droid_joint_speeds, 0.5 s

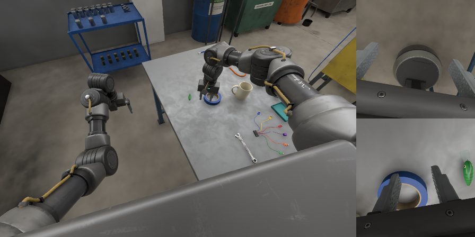R joints 76 25 -99 51 -71 -1 143, 624 -325 73, 0 -1 -100, 45 89 -1, 48. L joints 37 -9 2 74 -22 -112 24, 613 164 116, 0 0 -100, 0 -100 0, 110. Torso joints 900. Base. Camera 120 -17 723, 53 -14 -84, -26 -97 0

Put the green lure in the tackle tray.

[0.00, 0.01, 0.00, 0.02, 0.00, 0.00, 0.00, 0.56, 0.00, 0.00, -0.01, -0.01, 0.00, 0.00, 0.01, 0.00, 0.000, 0.044, 0.003, 0.240]
